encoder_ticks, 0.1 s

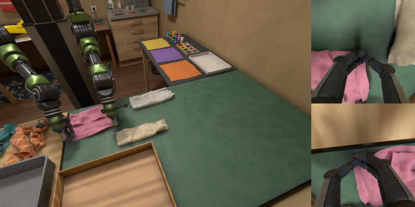R joints -32 26 44 -31 -40 -129, 581 46 16, -2 0 -100, -100 1 2, 0, tips 0 -15 143, 12 -3 144, -12 -3 144. L joints 7 13 65 9 -41 166, 583 275 17, -5 0 -100, 100 -4 -5, 0, tips 0 5 144, 12 -1 146, -12 -3 146. Torso joints 752. Base. Camera 1090 342 600, -68 21 -70, 33 94 -4
1687,2346,2545,1691,1595,583,0,0,-15,143,12,-3,144,-12,-3,144,2129,2193,2784,2146,1582,3935,0,0,5,144,12,-1,146,-12,-3,146,752,0,0,2048

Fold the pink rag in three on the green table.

1687,2345,2546,1693,1593,581,0,0,6,133,12,-17,135,-12,-19,135,2130,2192,2787,2146,1580,3934,0,0,-20,128,12,19,135,-12,18,134,752,0,0,2048
